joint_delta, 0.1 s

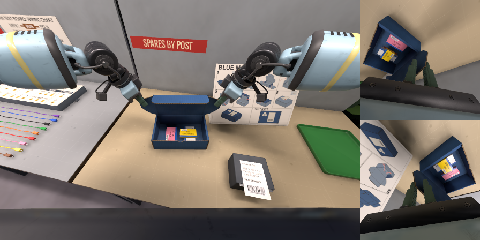R joints 133 42 -111 99 -77 58 -7, 561 -164 185, 25 30 -92, -86 50 -8, 17. L joints 133 39 -111 97 -77 59 -7, 565 154 183, 24 -29 -93, 87 49 7, 17. Torso joints 447. Base. Head 0 48. Camera 169 0 509, 67 0 -74, 0 -100 0

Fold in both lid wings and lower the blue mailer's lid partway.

R546483455568421477787497 L548484452569423470788496 T499 B500500500
